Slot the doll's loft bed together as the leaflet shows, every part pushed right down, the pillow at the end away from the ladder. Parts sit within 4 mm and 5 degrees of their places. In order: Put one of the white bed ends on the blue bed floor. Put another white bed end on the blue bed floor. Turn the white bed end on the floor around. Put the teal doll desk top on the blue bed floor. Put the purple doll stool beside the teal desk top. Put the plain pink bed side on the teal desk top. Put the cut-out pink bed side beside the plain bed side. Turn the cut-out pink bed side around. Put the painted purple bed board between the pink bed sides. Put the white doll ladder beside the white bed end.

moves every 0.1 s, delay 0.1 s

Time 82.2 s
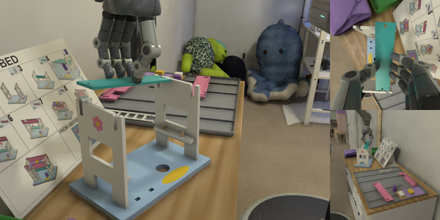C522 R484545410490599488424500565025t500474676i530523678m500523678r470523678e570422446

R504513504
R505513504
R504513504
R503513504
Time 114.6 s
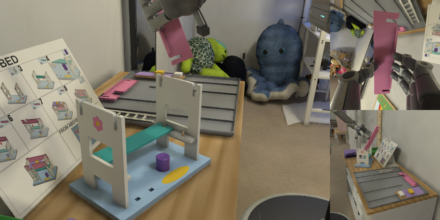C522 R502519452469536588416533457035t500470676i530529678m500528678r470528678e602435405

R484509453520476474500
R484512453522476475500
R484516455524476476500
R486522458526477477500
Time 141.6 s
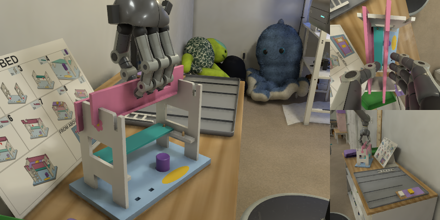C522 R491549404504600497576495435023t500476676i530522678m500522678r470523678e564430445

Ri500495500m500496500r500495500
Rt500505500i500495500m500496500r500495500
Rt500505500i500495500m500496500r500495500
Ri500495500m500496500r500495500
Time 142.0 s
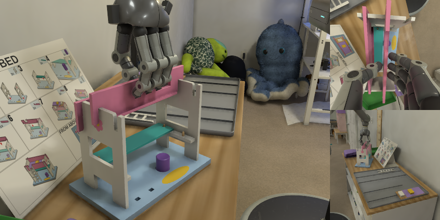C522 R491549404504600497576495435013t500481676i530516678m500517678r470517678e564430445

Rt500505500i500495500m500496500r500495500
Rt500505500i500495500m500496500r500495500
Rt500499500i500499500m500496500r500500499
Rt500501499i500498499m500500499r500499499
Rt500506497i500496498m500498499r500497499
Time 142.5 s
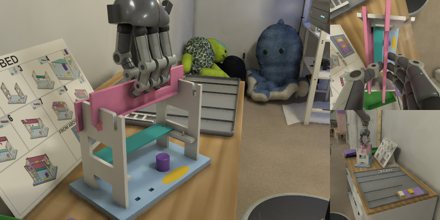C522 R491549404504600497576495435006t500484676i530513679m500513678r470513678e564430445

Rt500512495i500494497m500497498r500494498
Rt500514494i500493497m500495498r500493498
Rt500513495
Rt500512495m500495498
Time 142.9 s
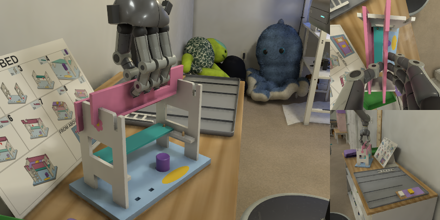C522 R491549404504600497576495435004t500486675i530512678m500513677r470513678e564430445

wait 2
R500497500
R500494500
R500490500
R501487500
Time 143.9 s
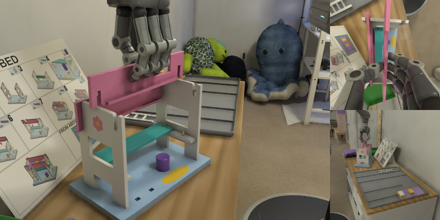C522 R491540404504600497574495433004t500486675i530512678m500513677r470513678e567426447

R502484499501522499500
R502486499502530500500
R503488498502536500500e512494487
R504489497502539500500e513495486
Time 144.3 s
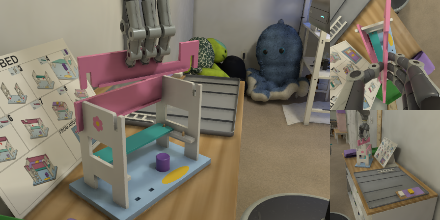C522 R492533404503600498545496411004t500486675i530512678m500513677r470513678e570423445

R505490497502541500500e513495487
R505491498502541500500
R506492497502541501500
R507493496501541501500
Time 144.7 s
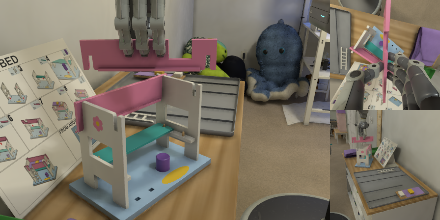C522 R494529403502600499483499401004t500486675i530512678m500513677r470513678e576421439

R508495495501542501500
R508497496501542501500
R508501495501541501500e514501483
R508504495501541501500
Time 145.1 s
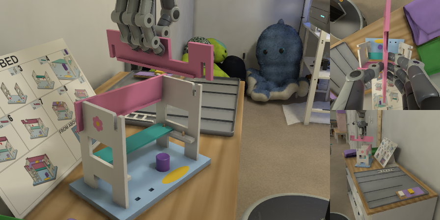C522 R497528401499600500428499431004t500486675i530512678m500513677r470513678e582419434

R508506495501542501500
R506507496500542502500
R505509498500541502500
R505510498500541502500e510509481
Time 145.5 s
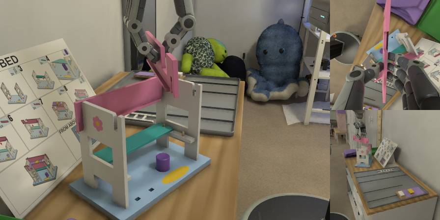C522 R500531399498600501401498488004t500486675i530512678m500513677r470513678e587421427

R504510498500540502500e510510480
R503509498500538502500e509510482
R502508499500533502500
R502508500500525502500
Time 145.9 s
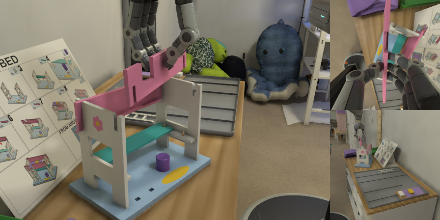C522 R502535398496600503411495546004t500486675i530512678m500513677r470513678e592425419

R501507500499516501500
R501505500499509501500
R500504501
R500503500
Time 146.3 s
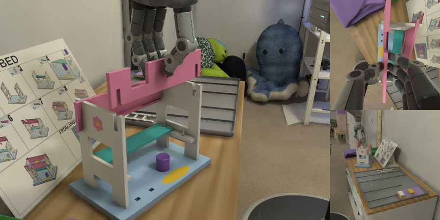C522 R502538398495600503424494565004t500486675i530512678m500513677r470513678e593427416

R500502500
R500501500
hold
hold
hold
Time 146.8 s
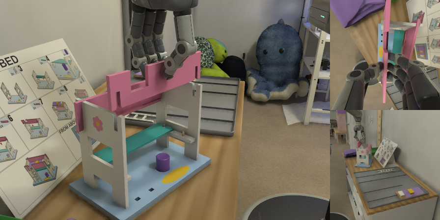C522 R502539398495600503424494564004t500486675i530512678m500513677r470513678e593428415

R501501500501501500500
R501502500r500492497
R501503500502501501500
R501503501502502502500
R501503501502501501500
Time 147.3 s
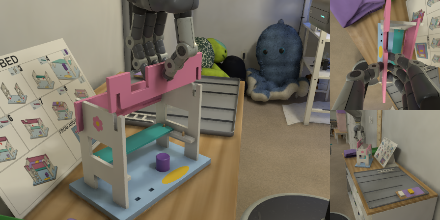C522 R502540398495600505425493565004t500486675i530512678m500513677r470513678e594429414

R500502501
R500503500
R500503500
R501503500500501501500
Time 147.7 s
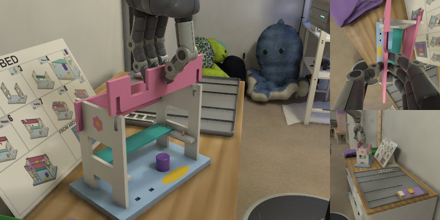C522 R503541398494600507425491566004t500486675i530512678m500513677r470513678e594430413

R500503501
R500504501500500500500
R500504500
R500504500
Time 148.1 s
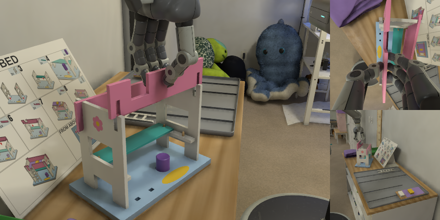C522 R503543398493600507426490566004t500486675i530512678m500513677r470513678e594430413

R500505500
R500505500
R500505500
R500505500
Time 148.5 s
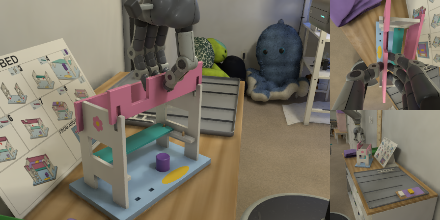C522 R503545398493600507426490566004t500486675i530512678m500513677r470513678e593431412

R501505501
R501504500
R500504500
R500505500
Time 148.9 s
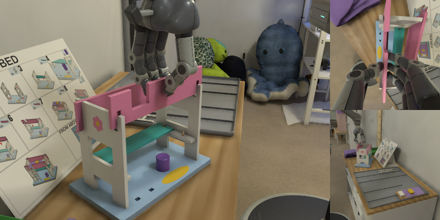C522 R503547398493600507426490566004t500486675i530512678m500513677r470513678e593432412

R500505500
R500504500
R500504500
R500505500
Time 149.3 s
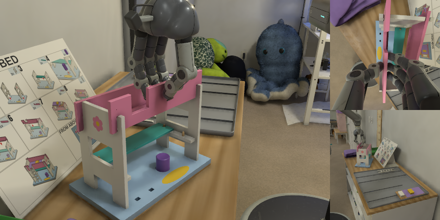C522 R503550398493600507426490566004t500486675i530512678m500513677r470513678e592433411

R500505500
R501505501
R501505501
R500505500
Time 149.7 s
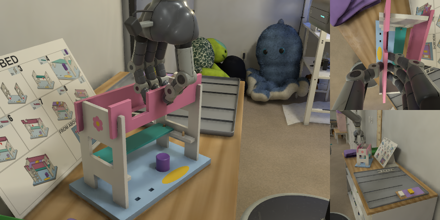C522 R503552398493600507426490566004t500486675i530512678m500513677r470513678e592434411

R500505500
R500504500
R500504501
R500504500
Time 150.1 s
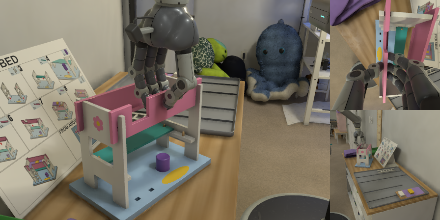C522 R503554398493600507426490566004t500486675i530512678m500513677r470513678e591436410

R500505500
R500504500
hold
R501501501
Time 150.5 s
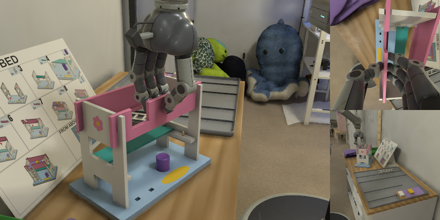C522 R503556398493600507426490566004t500486675i530512678m500513677r470513678e590437410

R501501501
R500501500
hold
hold
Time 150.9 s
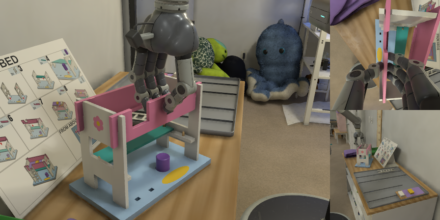C522 R503557398493600507426490566003t500486675i530512678m500513677r470513678e590437410

hold
Rt500505498i500497499m500497499r500496498
Rt500501500i500499500m500499500r500499500
Rt500498500i500502500m500502500r500502500
Rt500497500i500503500m500503500r500503500
Rt500496500i500504500m500504500r500504500
Rt500494500i500507500m500506500r500506500
Rm500504500r500504500
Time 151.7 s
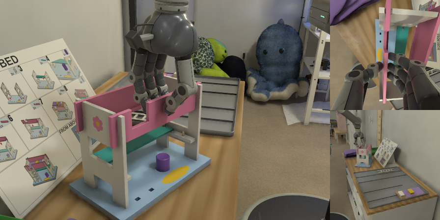C522 R503557398493600507426490566010t500482676i530515678m500516678r470516678e590437410

Ri500504500r500503500
hold
hold
Rm500501501
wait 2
R500498500t500491500i500508500m500508500r500508500
R500496500t500488500i500512500m500511500r500512500
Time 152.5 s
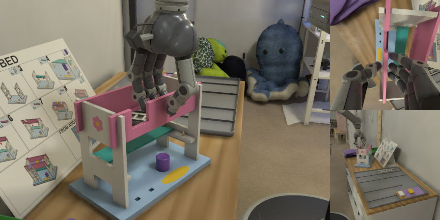C522 R503557398493600507426490566019t500478676i530520678m500520678r470520678e590437410

R500492501
R500489501i500506500r500506500e505497499
R500486501e505495500
R501483502
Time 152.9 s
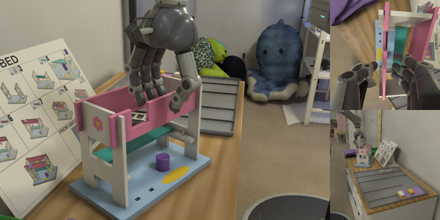C522 R502554398493600507426490566040t500467676i530531678m500530678r470531678e591436410

R500481510500499500500
R500479520500498499500
R500478533499498499500
R500479545499497499500
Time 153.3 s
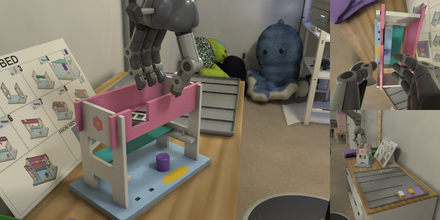C522 R503546403493600507425491565042t500466676i530531678m500531679r470531678e593430413

R500483555499496499500
R499487560499496499500
R499493562499496499500e493483528
R499497563499496500500e491487527
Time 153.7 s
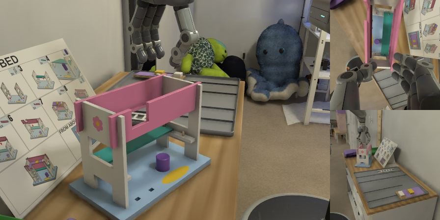C522 R502538425494600504421493561042t500466676i530531678m500531679r470531678e591419426

R500501562499496499500e488489528
R500503563499496499500e485492529
R499507563499496500500
R499509562499496500500
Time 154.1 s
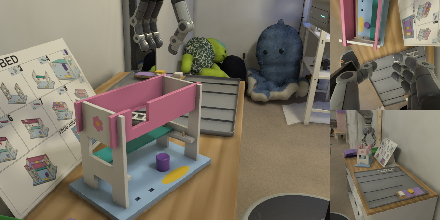C522 R501538453494600502417495556042t500466676i530531678m500531679r470531678e586414438

R500510562499496499500
R500512562499496499500
R500513562499496500500
R500514561499496500500e479508531
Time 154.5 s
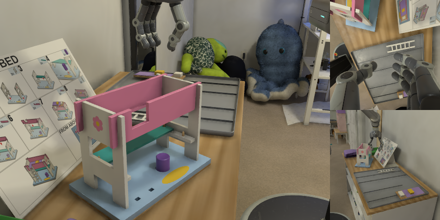C522 R500543480495600499414496550042t500466676i530531678m500531679r470531678e577414452

R500515561499496500500e478511532
R499516561499496500500e478513535
R499517561499496501500e479515538
R500518561499496501500e481517540
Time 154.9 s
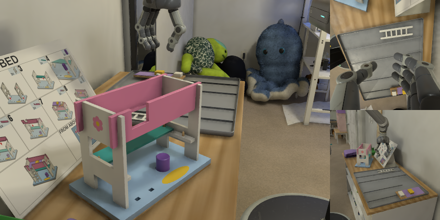C522 R499550507496600497411498545042t500466676i530531678m500531679r470531678e566418467

R500518560499496500500e482519541
R500518560499496500500e483521542
R500519560499496501500e486523543
R500519560499496501500e488526544
